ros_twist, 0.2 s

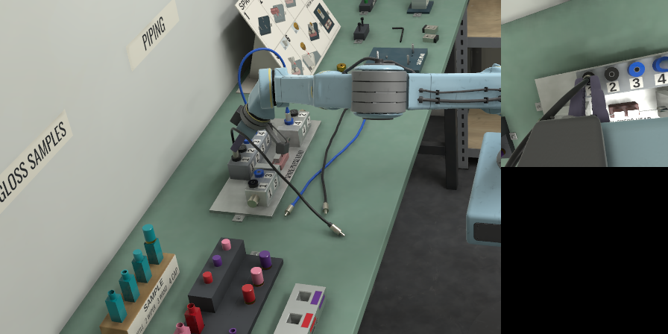R 710 111 894, 59 -1 -81, -2 -100 -1, 8. Base. Camera -4 1584 1901, 35 -76 -55, -93 -33 -15

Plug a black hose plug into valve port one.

twist: {linear: {x: 0.000, y: 0.000, z: 0.000}, angular: {x: -0.02, y: -0.03, z: -0.01}}
gripper: {position: 0.021}
cmd_vel: {linear: {x: 0.000, y: 0.000}, angular: {z: 0.00}}
